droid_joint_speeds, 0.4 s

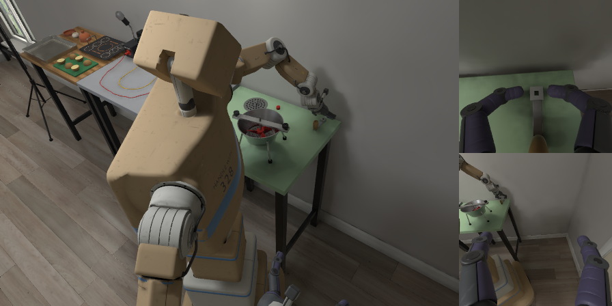R joints -4 57 54 133 -84 34 172, 301 -301 388, 44 80 -41, 84 -53 -12, 126, tips 0 -74 146, 0 74 147. L joints 73 62 -123 70 -29 -29 -110, 405 664 32, 33 52 -79, 85 -53 0, 31, tips 0 24 130, 0 -24 131. Torso joints 618. Base. Camera 256 -599 1046, -18 69 -70, 98 15 -10

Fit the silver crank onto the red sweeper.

[0.00, 0.00, 0.00, 0.00, 0.00, 0.00, 0.00, 0.00, 0.000, 0.000, 0.000, 0.000, 0.000, 0.000, -0.16, -0.12, 0.00, -0.19, 0.11, 0.06, 0.03, 0.75, 0.000, 0.000, 0.000, 0.000, 0.000, 0.000, 0.000, 0.000, 0.000, 0.000]
